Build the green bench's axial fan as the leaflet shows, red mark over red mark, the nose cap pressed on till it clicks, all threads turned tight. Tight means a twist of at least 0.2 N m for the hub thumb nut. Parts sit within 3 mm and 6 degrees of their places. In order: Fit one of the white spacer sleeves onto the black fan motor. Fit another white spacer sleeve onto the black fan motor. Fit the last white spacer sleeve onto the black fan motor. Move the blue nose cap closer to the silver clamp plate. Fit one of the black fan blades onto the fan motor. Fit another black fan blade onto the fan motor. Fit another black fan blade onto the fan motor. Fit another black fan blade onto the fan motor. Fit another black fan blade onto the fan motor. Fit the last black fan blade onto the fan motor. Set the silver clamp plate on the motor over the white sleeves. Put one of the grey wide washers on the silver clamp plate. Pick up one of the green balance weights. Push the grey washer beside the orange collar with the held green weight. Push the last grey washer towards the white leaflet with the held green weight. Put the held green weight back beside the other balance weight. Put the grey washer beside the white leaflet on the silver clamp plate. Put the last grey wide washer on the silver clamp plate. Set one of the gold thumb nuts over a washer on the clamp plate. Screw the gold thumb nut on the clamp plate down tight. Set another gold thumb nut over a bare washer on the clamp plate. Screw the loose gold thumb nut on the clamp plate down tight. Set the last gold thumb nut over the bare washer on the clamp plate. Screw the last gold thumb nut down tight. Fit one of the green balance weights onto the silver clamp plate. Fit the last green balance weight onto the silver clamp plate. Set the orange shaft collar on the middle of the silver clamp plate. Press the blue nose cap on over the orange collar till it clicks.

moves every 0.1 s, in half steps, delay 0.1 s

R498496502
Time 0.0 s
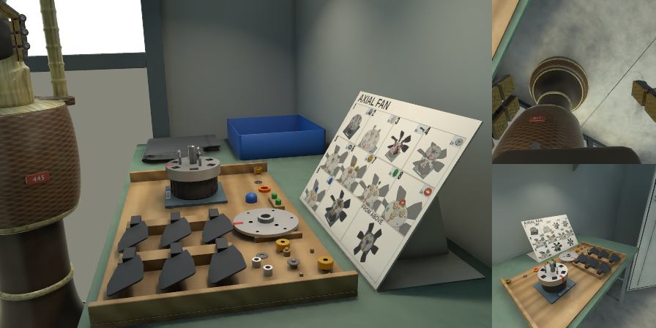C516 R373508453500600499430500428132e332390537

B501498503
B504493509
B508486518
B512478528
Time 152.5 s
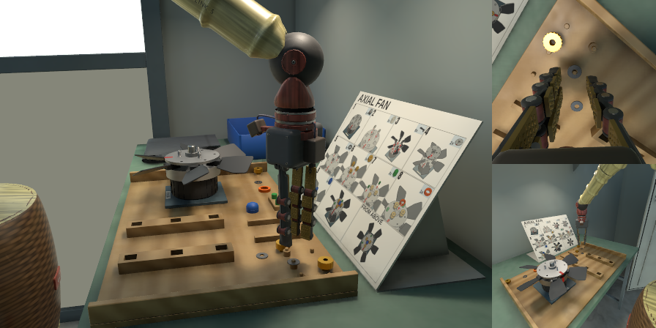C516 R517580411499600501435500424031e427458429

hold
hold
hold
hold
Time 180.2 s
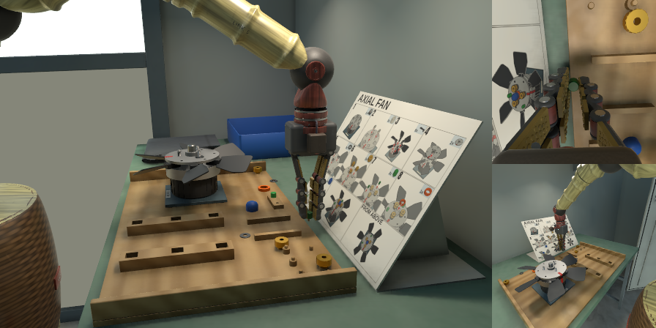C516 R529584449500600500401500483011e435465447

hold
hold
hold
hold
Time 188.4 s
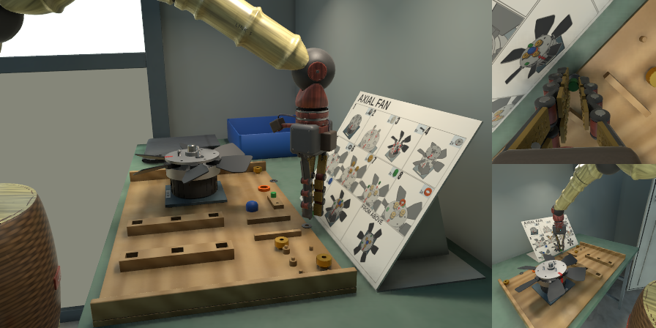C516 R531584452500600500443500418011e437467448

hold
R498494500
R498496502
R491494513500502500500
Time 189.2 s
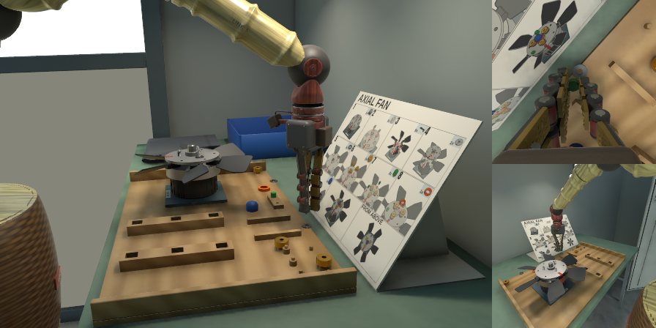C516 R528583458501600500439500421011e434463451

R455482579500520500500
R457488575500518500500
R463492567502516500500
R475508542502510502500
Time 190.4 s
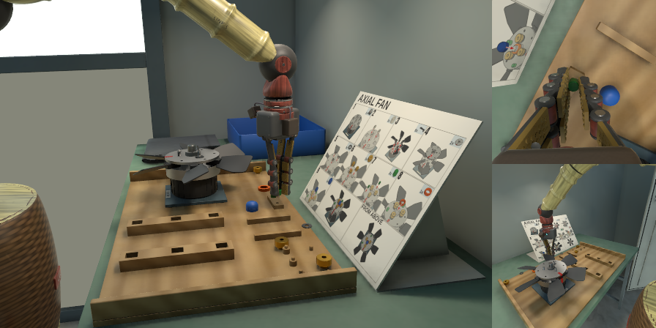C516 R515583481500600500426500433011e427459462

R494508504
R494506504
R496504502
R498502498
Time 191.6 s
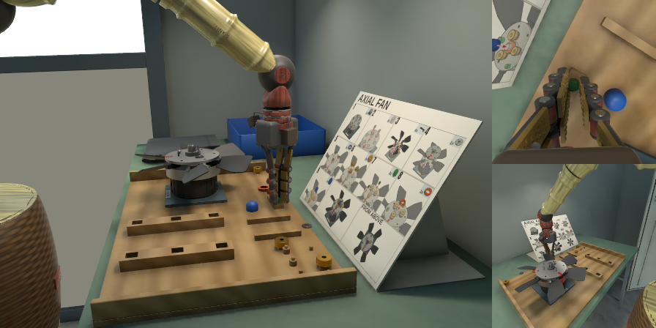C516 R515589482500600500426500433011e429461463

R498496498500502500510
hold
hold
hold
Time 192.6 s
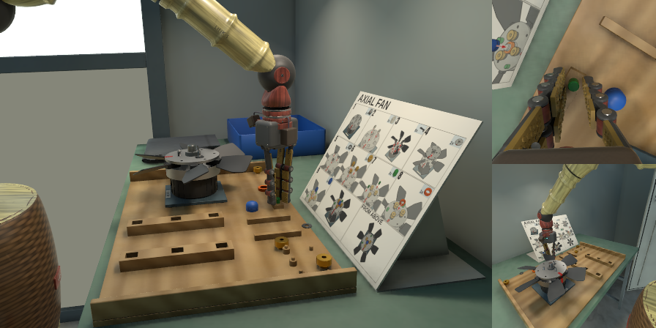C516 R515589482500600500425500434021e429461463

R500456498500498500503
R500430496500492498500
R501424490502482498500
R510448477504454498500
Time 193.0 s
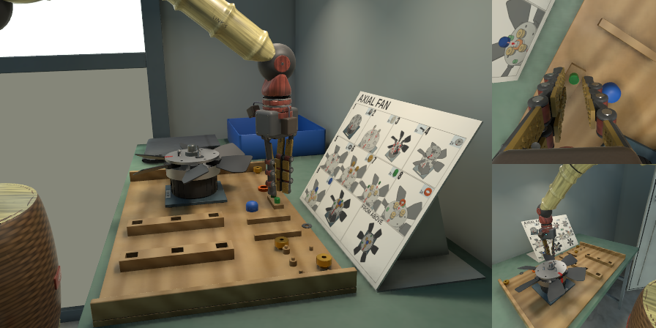C516 R515581482500600500427500432021e426457462

R517488463506424498500
R521510460508410497500
R519512463508410499500
R516510465508408499500
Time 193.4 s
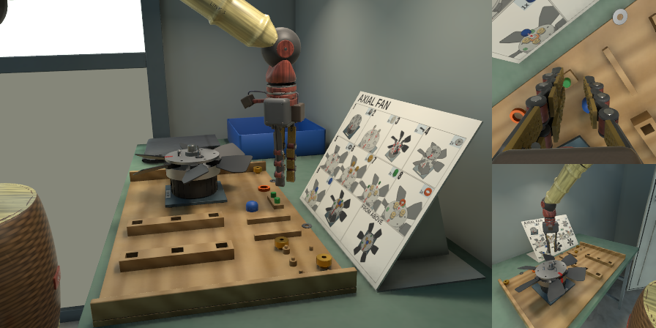C516 R519576475501600505475506403024e427456456

R514508467508408499500
R514508467508408501500
R514510469508408501500
R514512469508408503500
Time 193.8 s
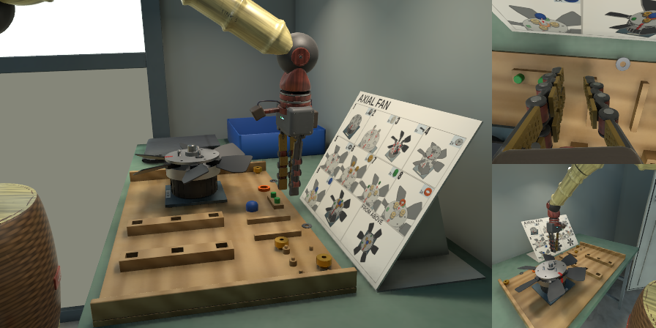C516 R522578468496599510534511407024e431460453

R514510469506410506500
R514510467504410506500
R514512465504408506500
R515514463502408506500
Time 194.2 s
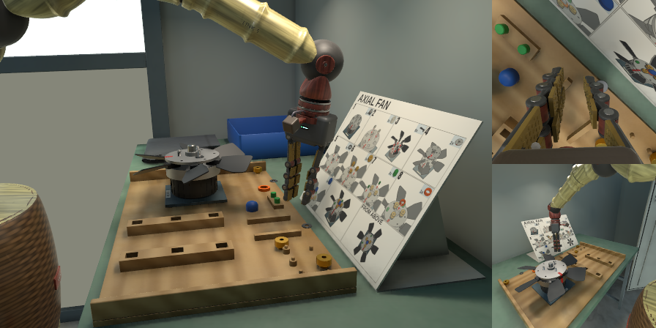C516 R526581461485599508585517450024e439469450

R516520465500412506500
R510526475500434506500
R505528486500458504500
R500518494500480500500
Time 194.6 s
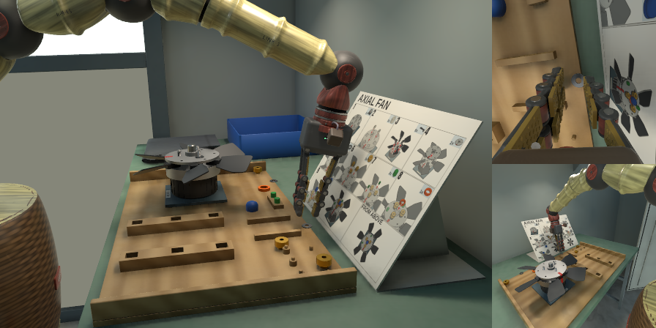C516 R529586454478598498597522508024e446479450

hold
hold
hold
hold
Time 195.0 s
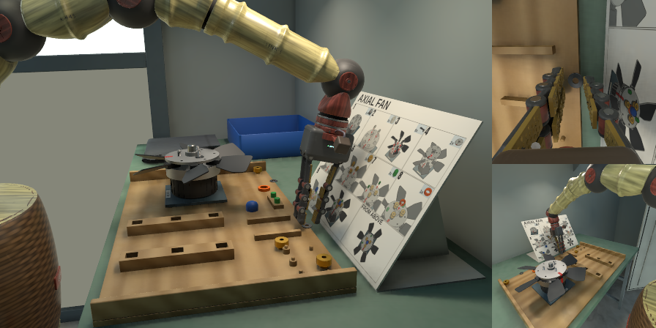C516 R529589453478597496596522517024e447480450

R500502500
R498506498
R496508498
R496508498
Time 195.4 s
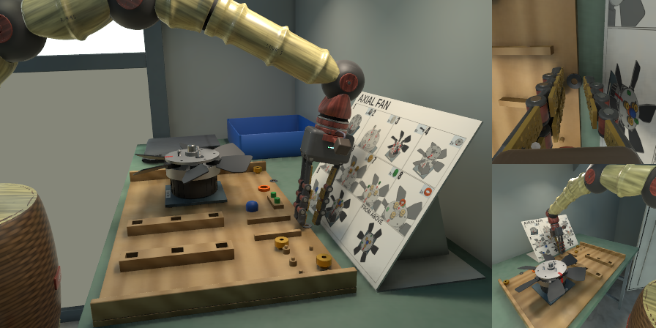C516 R529590453478597496596522517024e447481450

R498508500
R498508500
R498508500
R498508500
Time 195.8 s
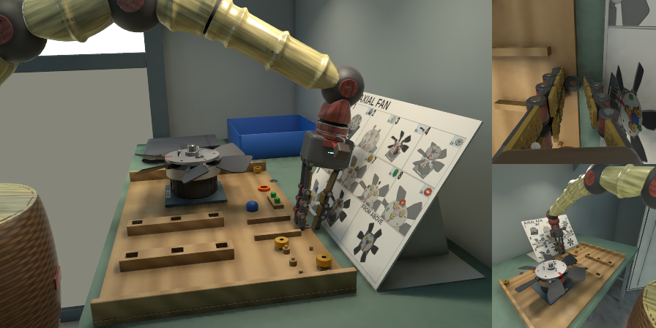C516 R529592453478597496596522516024e448482450

R496496500
hold
hold
hold
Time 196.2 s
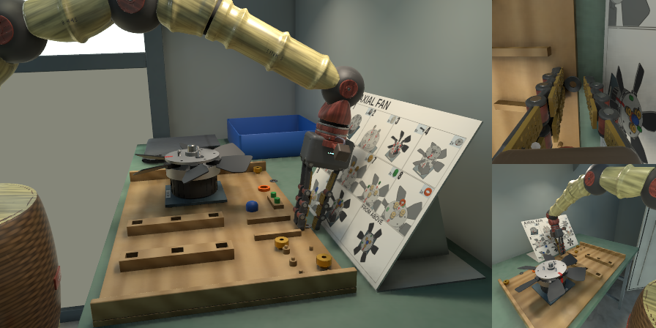C516 R529592453478597496596522516024e448482450

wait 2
R498498498
hold
R498500500500498500494
R498500500
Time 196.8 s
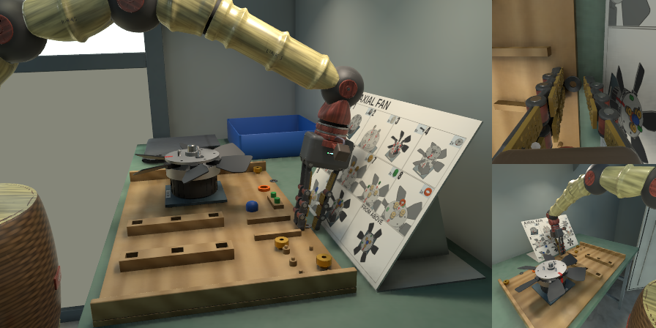C516 R529592453478598496596522516024e447482450

R498500500500500500500
hold
hold
hold
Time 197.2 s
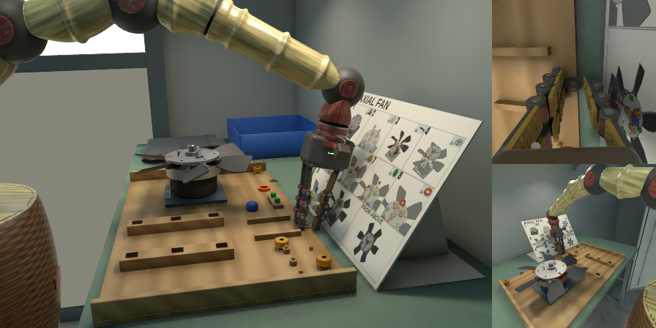C516 R529592453477597496596523517021e448483450

hold
hold
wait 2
R498490500
R496476500
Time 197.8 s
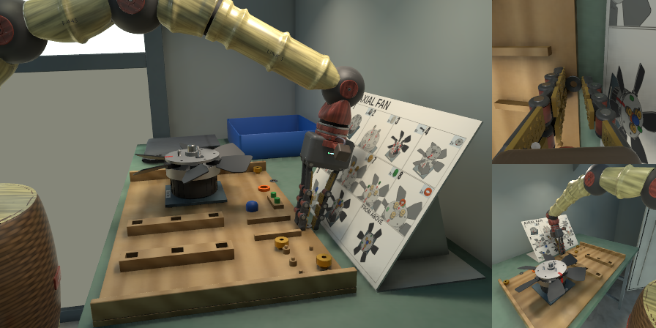C516 R529592453477597496596523517020e448483450

R489456509500504498500
R475442520500510498500
R457438539500516500500
R440442554500520500500
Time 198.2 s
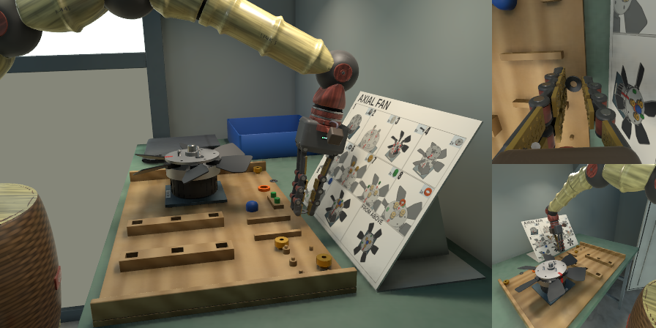C516 R526583456478598497597522512020e444476451

R434446561500522500500
R432444563500526502500
R432446561500528502500
R434446563500528502500
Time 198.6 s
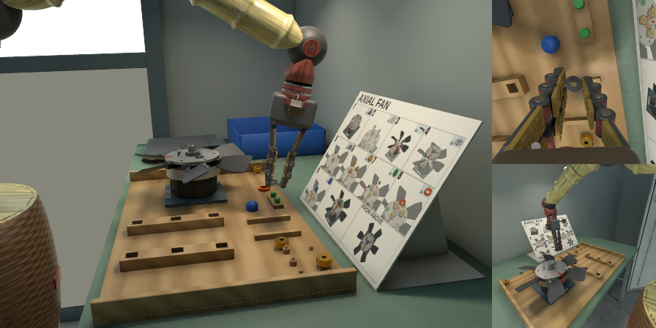C516 R510570471479598502597521492020e430458456

R432448563500530502500
R430450563500530502500
R428456563502530502500
R428462565502530502500
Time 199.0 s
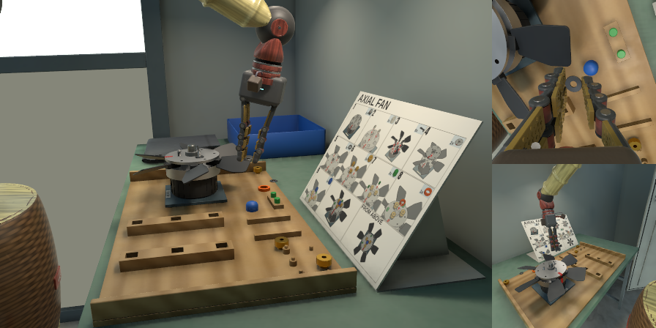C516 R498561483479598505594521473020e420450459

R427466567500530502500
R427468569500528502500
R427472567500526502500
R426478565502526502500
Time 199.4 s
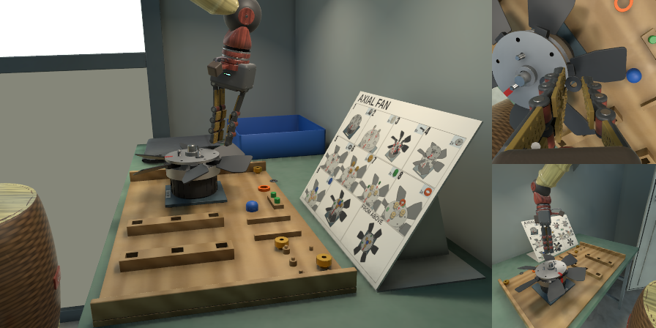C516 R480554500481598510585521452020e404439463

R428492563502522502500
R436506557502518500500
R458520537500512500500
R481526515500506502500
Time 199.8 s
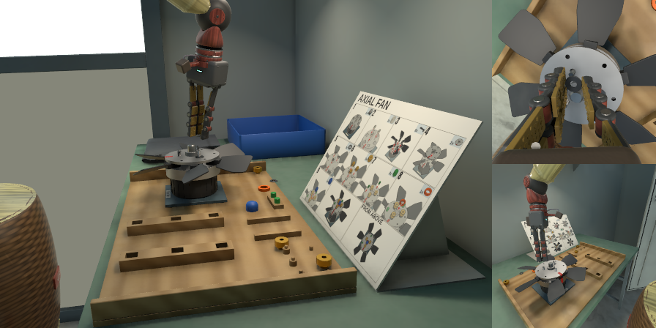C516 R468555512483598513578521441020e396436465

R494520502
hold
R498496498502500500500
hold
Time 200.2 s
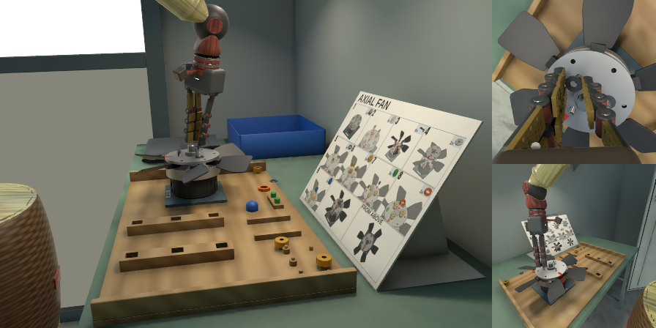C516 R467559513482598513577522440020e396437466

hold
R502500496
R502504496
R500506496
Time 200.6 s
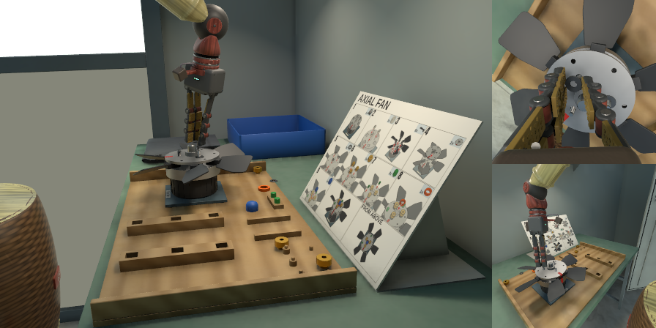C516 R467559513482597514577522440020e396437466

R498506496
hold
hold
R500496498
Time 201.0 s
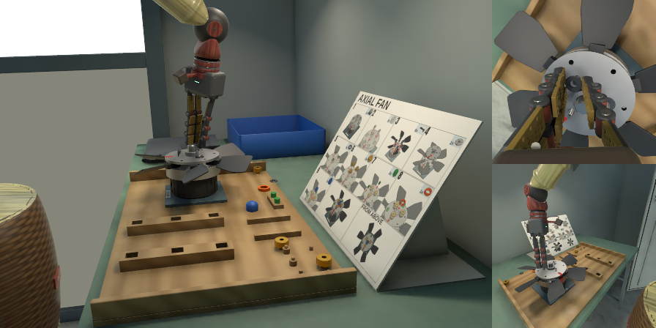C516 R467560513482597514577522440020e397437466

hold
hold
hold
R498496496
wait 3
R500498498
R500500498
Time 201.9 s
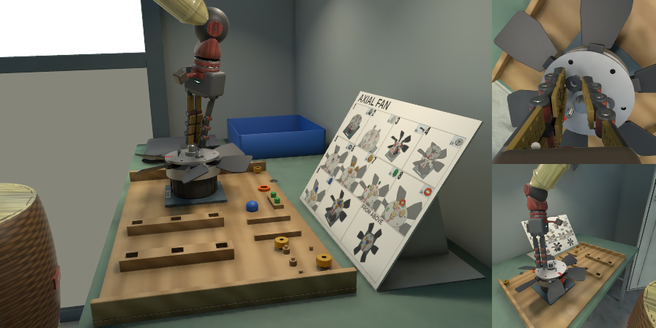C516 R467560513482597514577522440020e397438466

R498500496
R498500496
R498500498
R498500498
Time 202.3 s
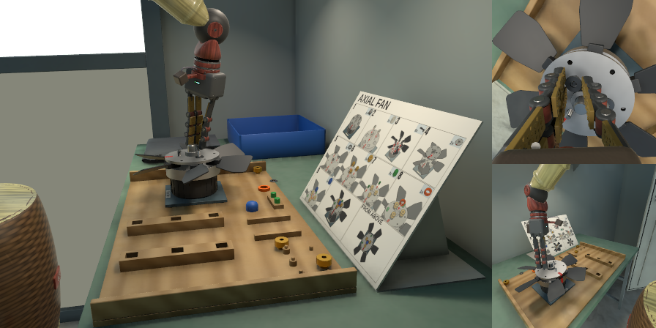C516 R467561513482597514577522440020e397438466

R498500498
R498500498
hold
hold
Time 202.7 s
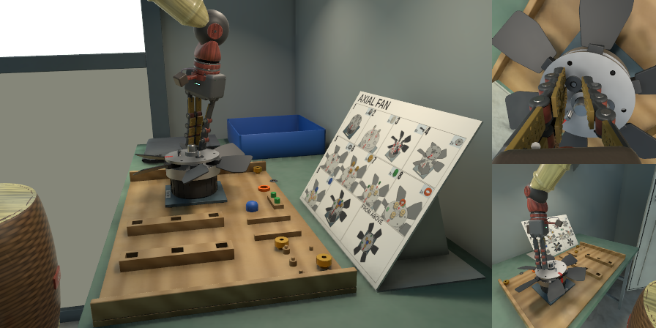C516 R467562513482597514577522440020e398438467

hold
R500500496
R500502496
R498504498
R498502498500500500506
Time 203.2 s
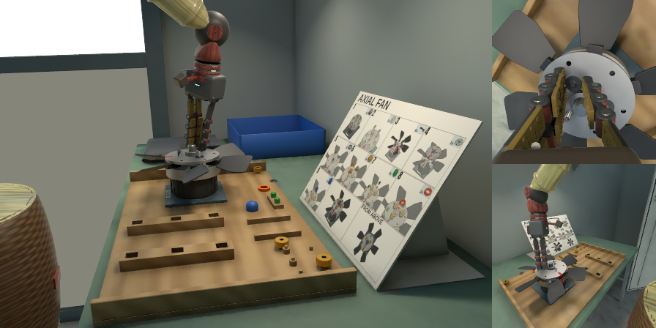C516 R467562513482597514577522440020e398438467

R498500498
hold
hold
hold
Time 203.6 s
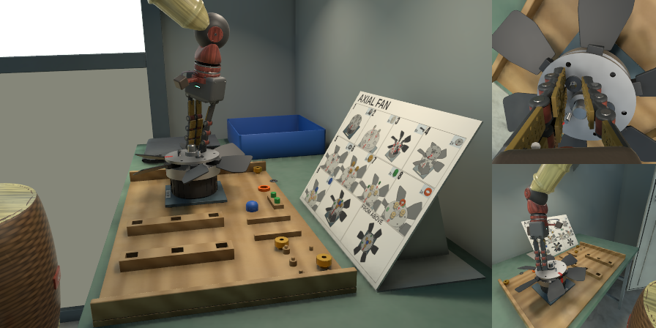C516 R467563513482597514577522440020e398438467

hold
hold
hold
R500480496
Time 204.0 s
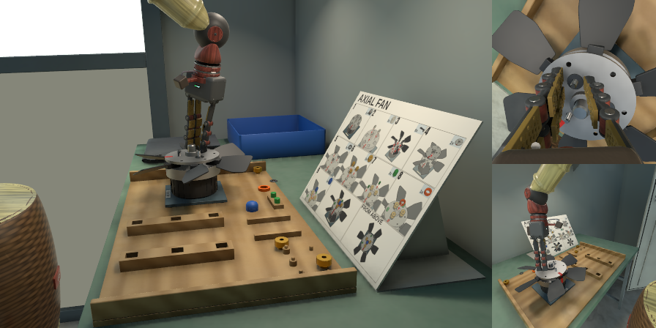C516 R467563513482597514577522440026e398438467

R500458498
R502432500
R510424501500496500500
R543458513500486500500
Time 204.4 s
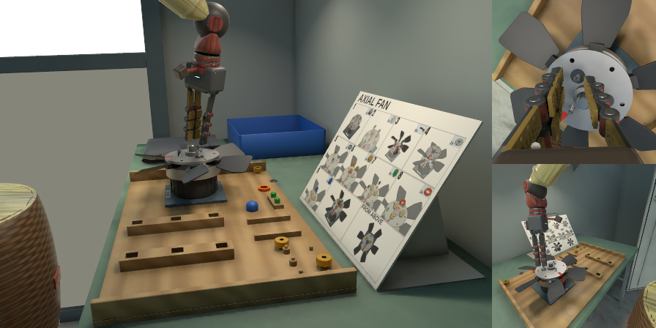C516 R467555513482597514577522440026e396436466

R576504525500474500500
R592534532500466502500
R592538532500464500500
R586536530502462500500
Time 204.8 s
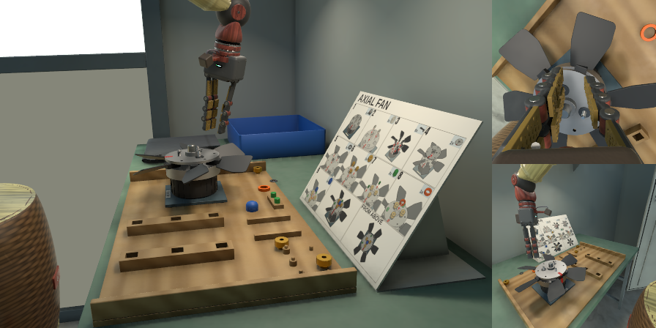C516 R481553518480597510586523454026e407443471

R584534528502460498500
R584542528502458498500
R580550528502458498500
R568566523502460498500
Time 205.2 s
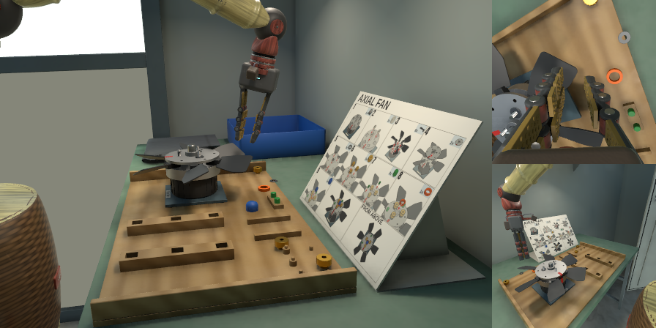C516 R501562524477597504595523481026e425460480

R555580516502462498500
R541584511500468498500
R533580510502474498500
R518564505502482498500
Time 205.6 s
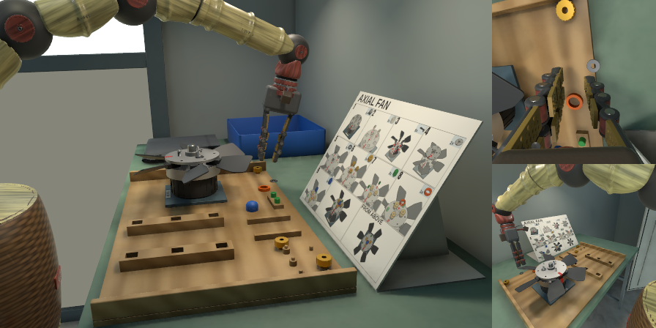C516 R514580529477597497597524510026e440484488

R506544500502490498500
R500518498
hold
R498496498500500498500
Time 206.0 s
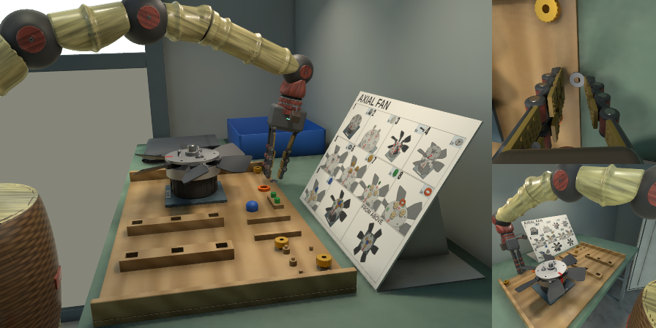C516 R516589530477597496596523517026e441488489

hold
R498498498
R500502496
R502506496
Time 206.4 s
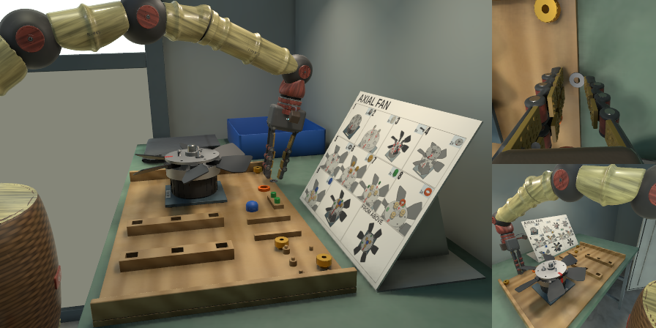C516 R516589530478597496596522517026e441488489

R502508498
R500506498
R498506498
R498506498
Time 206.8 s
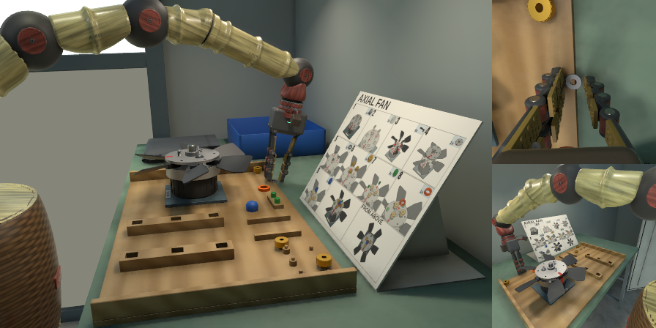C516 R517591530478597496596522517026e442489489

R498508498
R498508498
R498496498
hold
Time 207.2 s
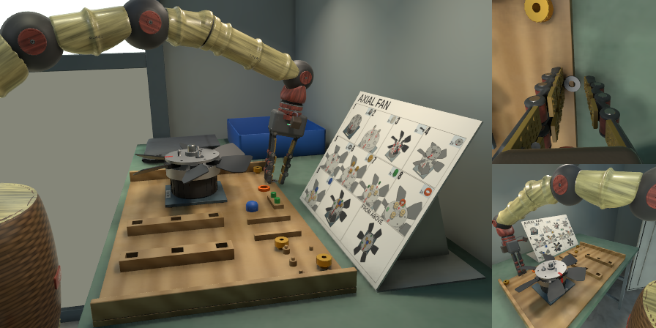C516 R517592530478597496596522517026e442490489

hold
R496496496
hold
hold
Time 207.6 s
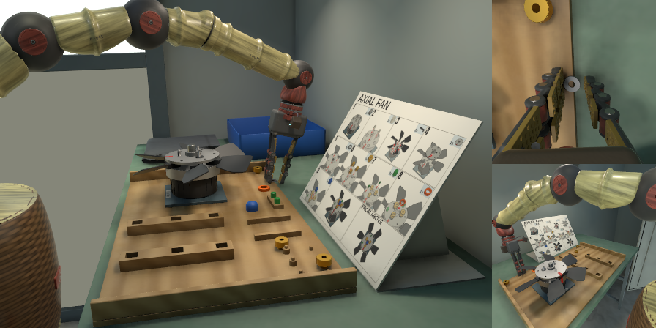C516 R517592530478597496596522517026e442490489

hold
R498498496
R498500496500500500493
hold
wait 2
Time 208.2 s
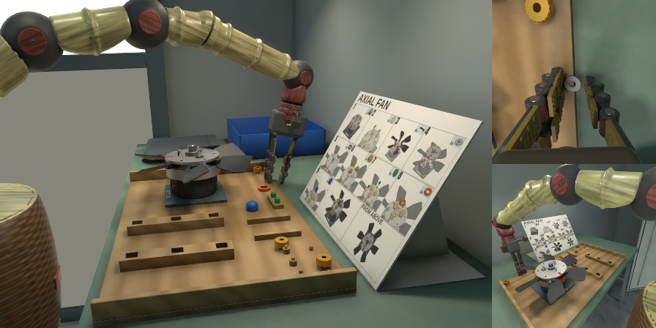C516 R517592530478597496596523517026e442490489

hold
hold
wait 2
R498500498
hold
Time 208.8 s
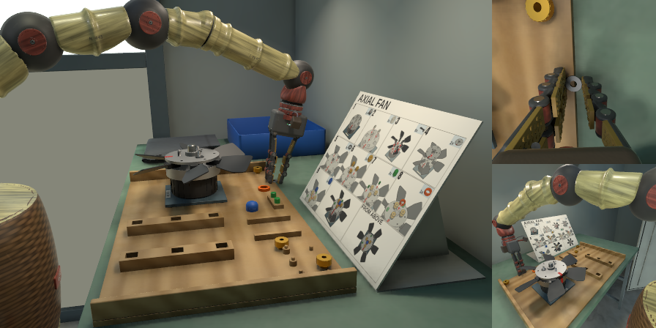C516 R517592530478597496596523517020e442490489

hold
R498490498
R496476498500502498500
R492452495500508498500
R483430491500514500500
R473412486500526500500
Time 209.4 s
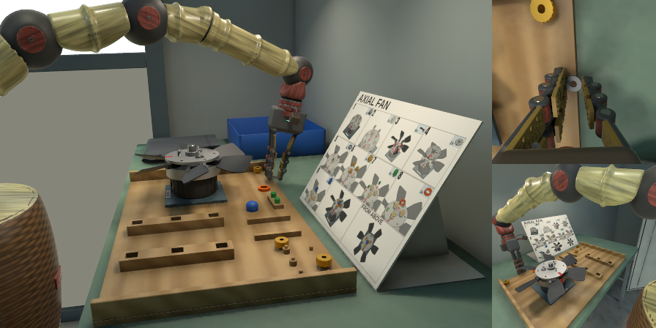C516 R517588530478598496596522515020e440487489

R463406481500534500500
R452408477500540500500
R444416476500544502500
R430436469500546502500
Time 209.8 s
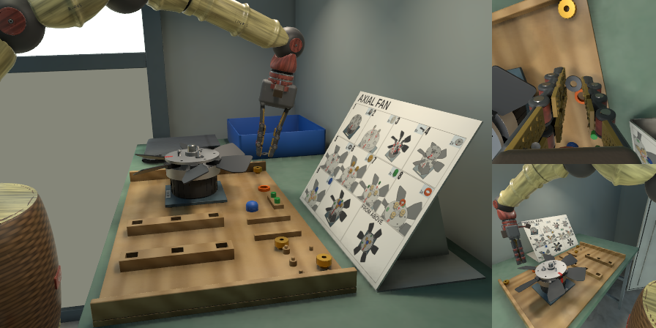C516 R508567526479598503597522487020e429464481

R415454462500548502500
R407462456500548502500
R407464456500548500500
R409466456498548502500
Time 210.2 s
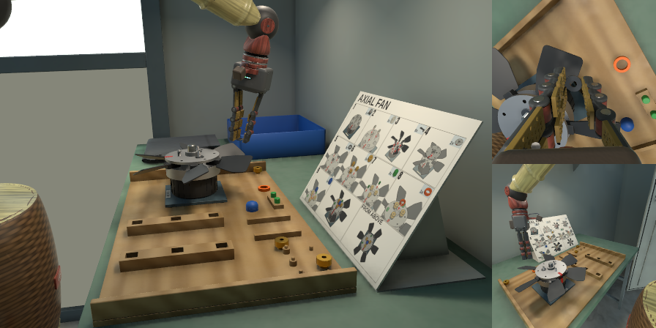C516 R490558518481598511586522454020e411445471

R409470458498546502500
R407478458500544502500
R405488457500540502500
R411498458500534502500
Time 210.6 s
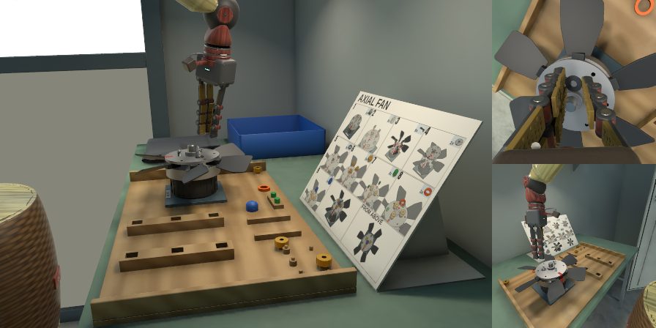C516 R472553510485598516568522430020e396436464

R423510463500528502500
R452524475498518502500
R481530489498508502500
R498520498
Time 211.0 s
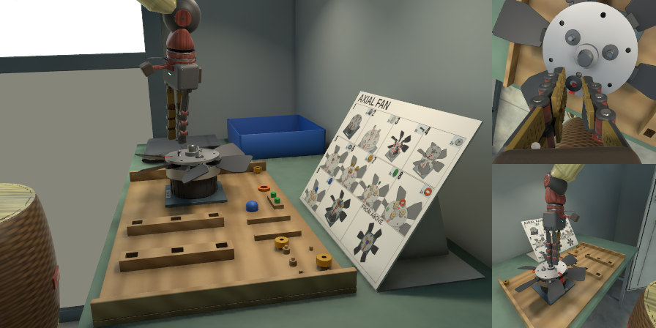C516 R456555503489597519552522418020e382430458

hold
hold
R496496496
hold
